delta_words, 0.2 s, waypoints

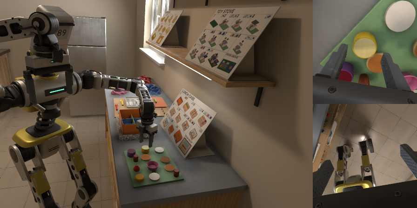R -310 244 638, 0 100 0, -57 0 -82, 110. L -12 627 998, 0 100 -1, 76 -1 -65, 56. Base. Camera 697, 3 37 93, 100 -7 0

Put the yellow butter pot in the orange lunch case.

L down 23 B500500500
